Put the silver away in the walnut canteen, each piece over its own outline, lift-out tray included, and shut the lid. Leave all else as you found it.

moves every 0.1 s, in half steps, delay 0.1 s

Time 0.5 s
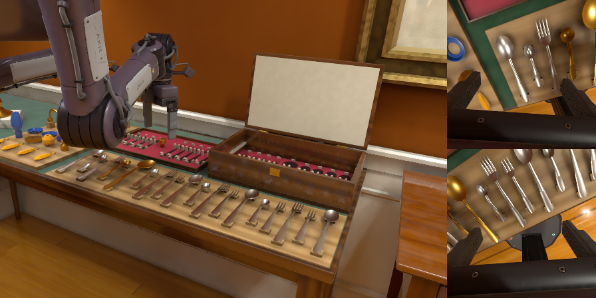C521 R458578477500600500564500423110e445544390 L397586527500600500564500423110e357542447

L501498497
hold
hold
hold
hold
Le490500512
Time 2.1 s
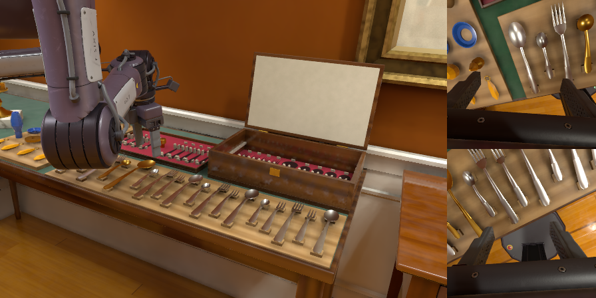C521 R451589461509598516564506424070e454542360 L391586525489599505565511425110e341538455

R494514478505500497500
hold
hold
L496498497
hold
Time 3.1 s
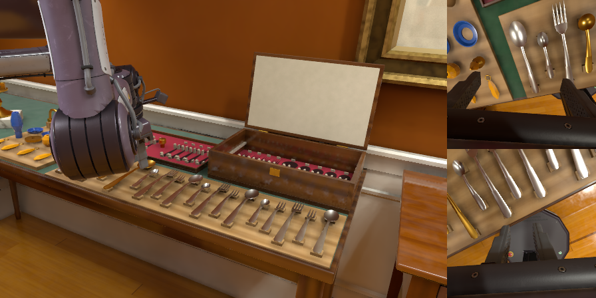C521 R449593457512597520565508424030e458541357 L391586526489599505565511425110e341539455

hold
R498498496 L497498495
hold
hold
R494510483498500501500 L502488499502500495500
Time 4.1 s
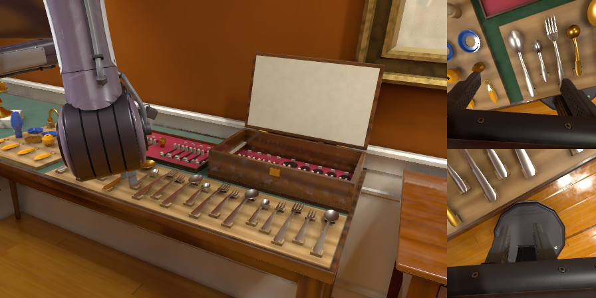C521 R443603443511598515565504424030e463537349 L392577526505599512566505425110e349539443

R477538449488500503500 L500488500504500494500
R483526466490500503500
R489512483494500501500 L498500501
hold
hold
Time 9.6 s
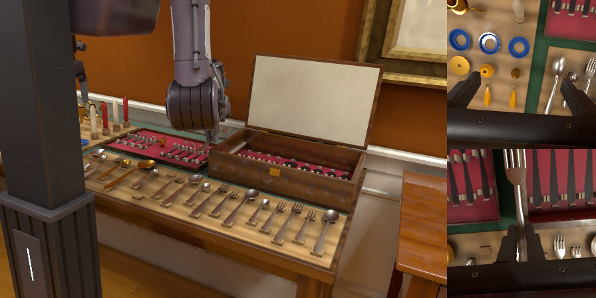C521 R498594513509598519590500456011e481543415 L372576548502599515591505459110e368539454

R588504553491500504500
R583504551491500504500
R567502541493502504500
R549498527
R526498512500500500500
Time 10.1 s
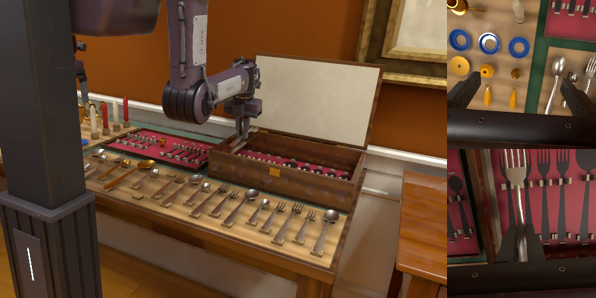C521 R519595526505599511589500455011e482545438 L372576549502599515591505459110e368539454

R507498501
hold
hold
hold
hold
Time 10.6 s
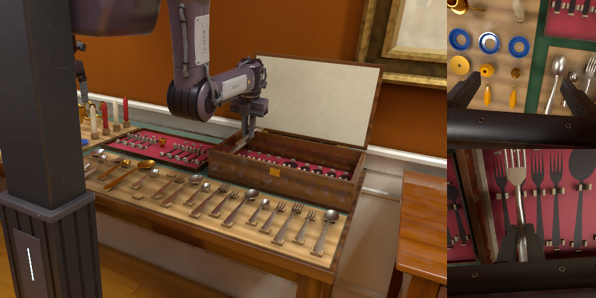C521 R521595527505599511590500455011e482545439 L372576548502599515591505459110e368539454

R500498500
R500498500
hold
hold
R498526496
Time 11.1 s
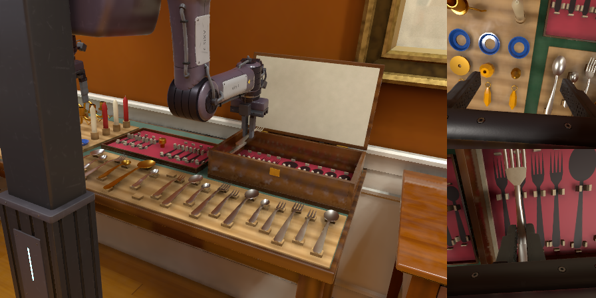C521 R522595527505599511589500455011e483545439 L372576548502599515591505459110e368539454

R499554494
R499562494499500498500
R499560494
R500562496
R501560497
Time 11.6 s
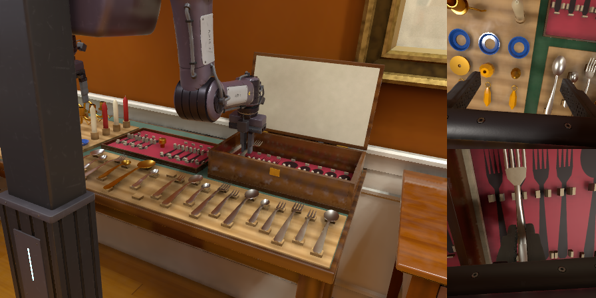C521 R521612526506599510590499455011e487545437 L372576548502599515591505459110e368539454

R499542498
R499526498
R499516498
R499510498500500500508
R499504498
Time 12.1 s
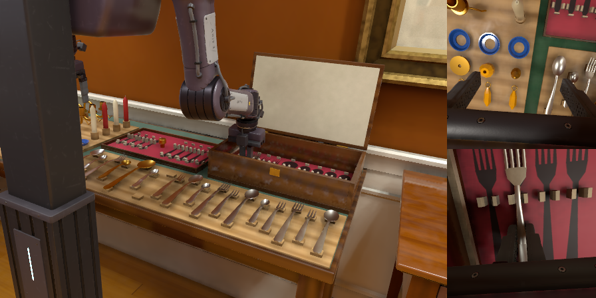C521 R521620526506599510589499455011e489544438 L372576548502599515591505459110e368539454

hold
hold
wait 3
R499500498
hold
hold
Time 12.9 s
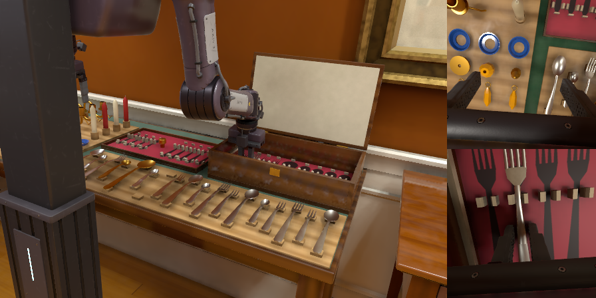C521 R521620526506599510589499455019e489544438 L372576548502599515591505459110e368539454

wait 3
R499498498
hold
hold
R499472498
R499446494502500499511
R489432472505500497500
R476432447507500496500
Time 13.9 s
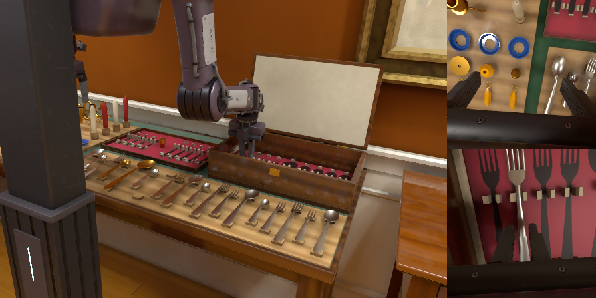C521 R520611524507599512589500455024e486545433 L372576549502599515591505459110e368539454

R470436430513500494500
R466444421518500491500
R462458414514500493500
R459474411508500498500
R459496407e492456397
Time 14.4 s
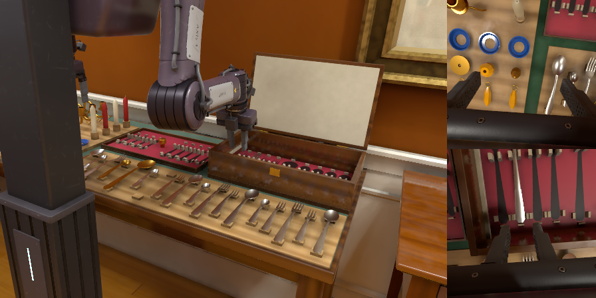C521 R511597503512596524589500455030e476540404 L372576548502599515591505459110e368539454

R458514405e511448399
R457528403493500504500e505448415
R457534403487500506500e493454436
R457534403486500507500e491456444
R456532406486500507500e492456453
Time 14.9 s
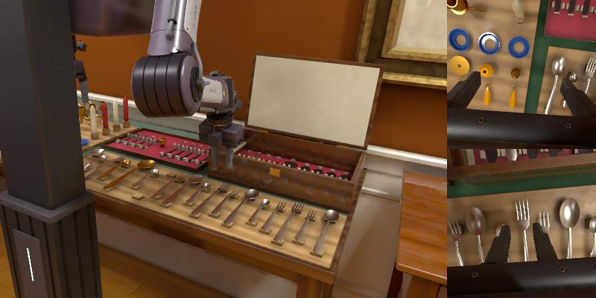C521 R499604476508598517589500455030e476526382 L372576548502599515591505459110e368539455

R465526424489500505500e499462462
R475520445493500504500e507470472
R488512470e505484487
Re500496496
hold
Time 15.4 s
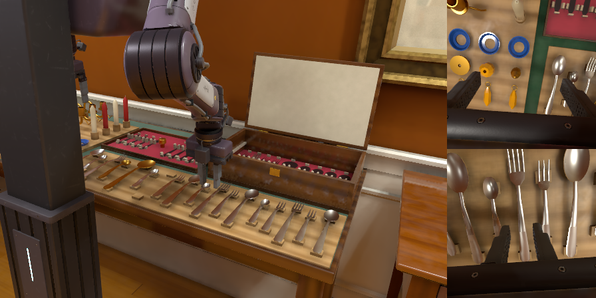C521 R493609464506599511589500455030e477519376 L372576548502599515591505459110e368539454

hold
hold
R499498498
R499514498
R500540500
R500550500
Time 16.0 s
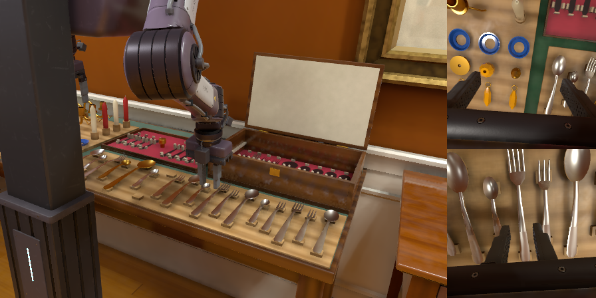C521 R493611464506599511589500455030e478521377 L372576548502599515591505459110e368539455

R500544500
R499530498500498500479
R499514498
R499506498
hold
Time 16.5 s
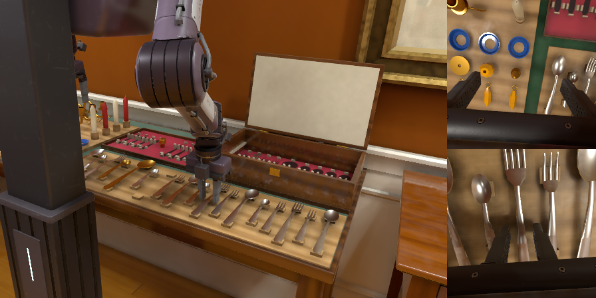C521 R493620464505599511590500456030e480523379 L372576548502599515591505459110e368539455

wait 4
R499498498500500500497
hold
hold
R501474502
R502448504
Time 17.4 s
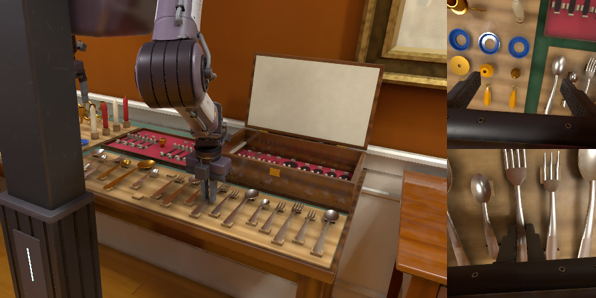C521 R493620464505599511590500456011e479522379 L372576548502599515591505459110e368539455

R507426510504500498500
R511408519507500496500
R515402526511500495500
R518410533513500494500
R533440553509500496500
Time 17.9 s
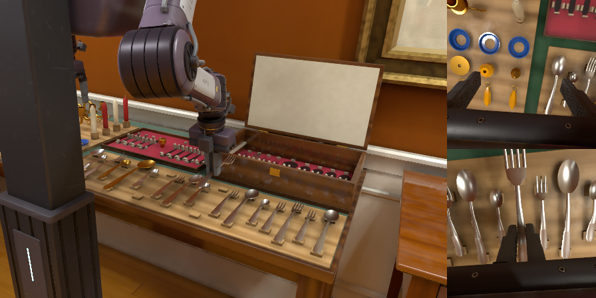C521 R496596469508598517590500456011e473518375 L372576548502599515591505459110e368539455

R547472573
R551492586
R553500590
R556504586
R555504585
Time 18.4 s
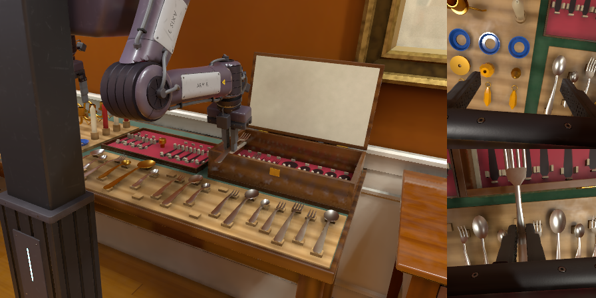C521 R509591491509598520590500456011e464538404 L372576549502599515591505459110e368539454

R553506581496502500500
R550508580492502502500
R550510580491500504500
R549510578491500504500
R541506565493500504500
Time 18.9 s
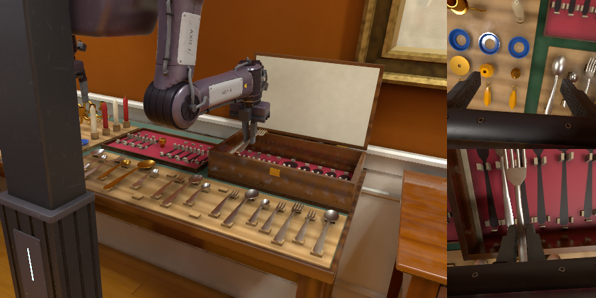C521 R524594514507599513589500455011e478545432 L372576548502599515591505459110e368539454

R530502543
R514498520
hold
R499498498
hold
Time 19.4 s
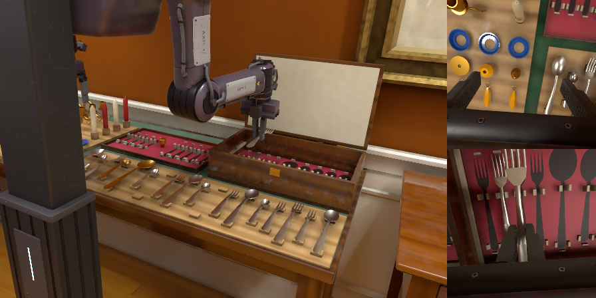C521 R530595522506599511589500455011e483545439 L372576548502599515591505459110e368539454

R500504500
R499526498
R499550498
R500560496
R501562497
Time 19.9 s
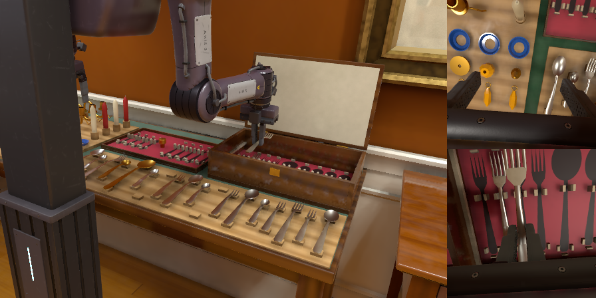C521 R530603522506599511589500455011e486545437 L372576548502599515591505459110e368539454

R501562497
R499558498
R499544498
R499528498
R499514498
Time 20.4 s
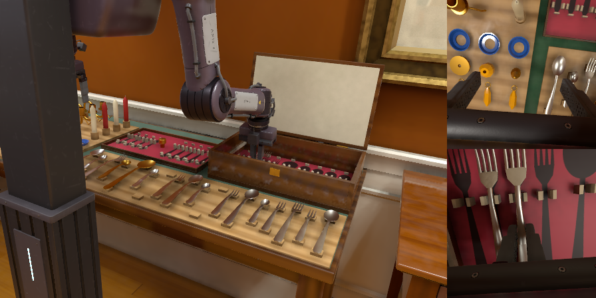C521 R530618522506599511589500455011e490544437 L372576548502599515591505459110e368539454

R499508498500500500508
R500504500
hold
R499498498
hold
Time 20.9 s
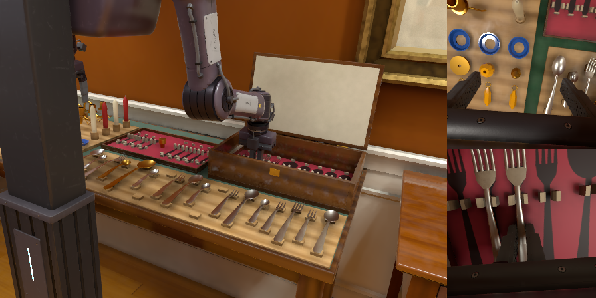C521 R530620522506599511589500455018e491544437 L372576548502599515591505459110e368539454

hold
hold
hold
R499474498
R497450495500500500511
R488436475504500498500
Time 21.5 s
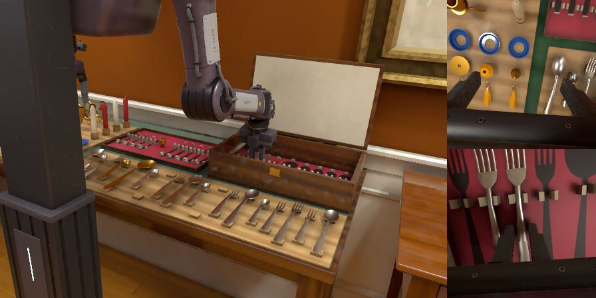C521 R530615522506599511589500455019e489544436 L372576548502599515591505459110e368539454

R477432449509500496500
R471434432514500493500
R468444422516500492500
R466456417513500491500
R464470413508500494500
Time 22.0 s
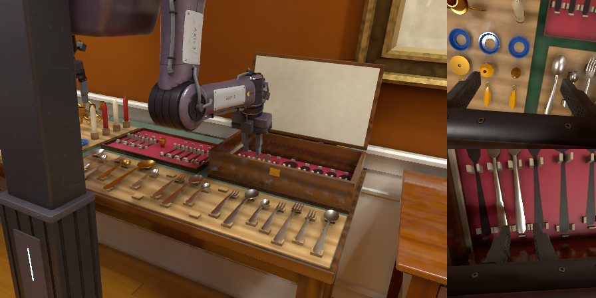C521 R522599504512597522589499455030e474542412 L372576548502599515591505459110e368539454

R462492409
R461512408
R461526406493500504500
R458534405487500506500
R459536407484500508500
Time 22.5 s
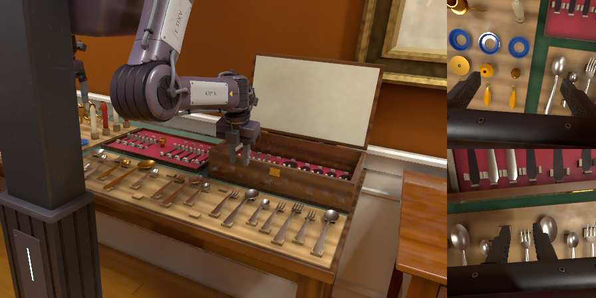C521 R511602479511598519589499455030e466530390 L372576548502599515591505459110e368539455

R461534410485500510500
R468528425490500507500
R478520446495500504500
R488510470
R496504491498500501500
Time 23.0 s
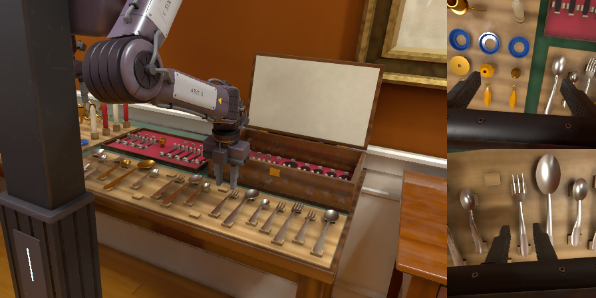C521 R504609461506599511589500455030e461522382 L372576548502599515591505459110e368539455

hold
hold
hold
R499498498
R499514498
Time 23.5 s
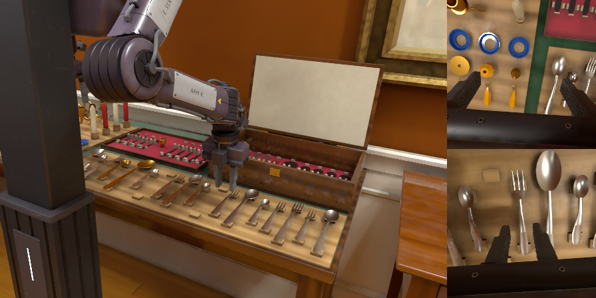C521 R504609462505599511589500455030e461523382 L372576548502599515591505459110e368539455

R499540498
R502550499
R501544497
R500530500500500500478
R497514499
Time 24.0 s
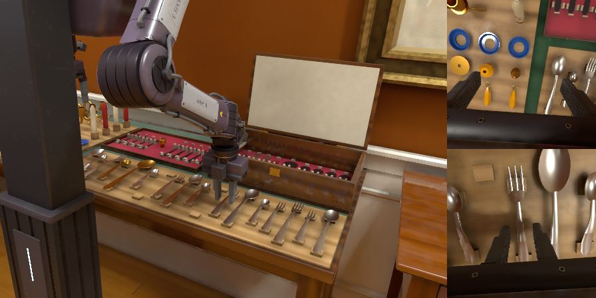C521 R504620461505599511589500455030e467525383 L372576548502599515591505459110e368539454

R499504498
Re510498497
hold
hold
hold
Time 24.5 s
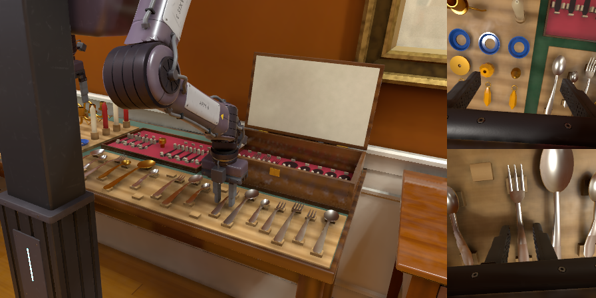C521 R504620461505599511589500455030e468525383 L372576548502599515591505459110e368539454

hold
hold
hold
R499474498
R499448503502500499500
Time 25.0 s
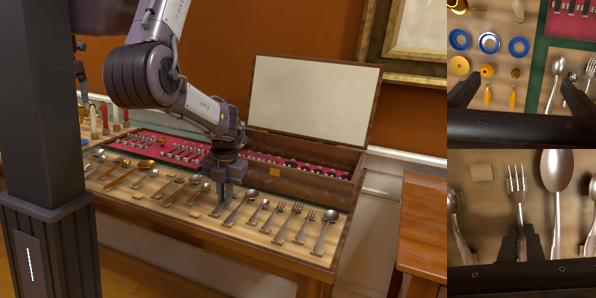C521 R504618461505599511589500455011e467524382 L372576548502599515591505459110e368539454

R492432520504500498500
R484424544506500495500
R477424562511500495500
R477432571511500495500
R474444579507500496500
